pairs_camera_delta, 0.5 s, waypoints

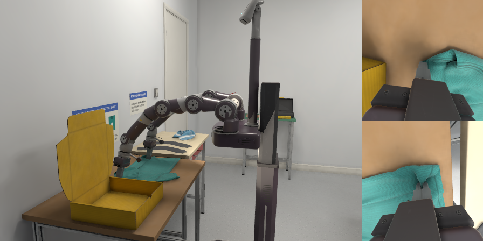R -223 253 1902, -14 97 20, 29 -15 94, 5. L -343 319 1506, -24 97 1, 28 5 96, 0. Base. Camera 580, 0 -99 -16

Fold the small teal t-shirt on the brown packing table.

R: position x=+1 y=+0 z=+2 grip=+6 | L: position x=+0 y=+1 z=+0 grip=+1 | base forward=+0 left=+0 turn_left=+0.0
